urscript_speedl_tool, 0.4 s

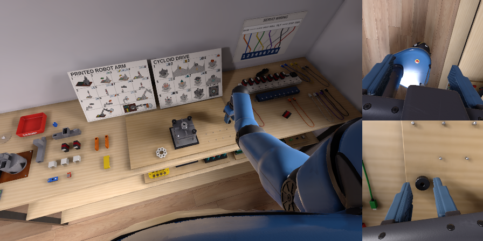R 281 854 567, 0 100 0, -90 0 -43, 36. L -547 746 -140, -1 100 0, -18 0 98, 94. Base. Head -15 57. Camera 1758, 0 84 55, 100 0 0

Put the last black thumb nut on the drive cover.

speedl(in_tool([-0.001, 0.000, 0.037, 0.00, 0.00, 0.00]), a=5) # right
rq_move(157) # right
speedl(in_tool([0.000, 0.000, 0.000, 0.00, 0.00, 0.00]), a=5) # left
rq_move(0) # left
set_base([0.000, 0.000, 0.000])
set_head([0.00, 0.00])
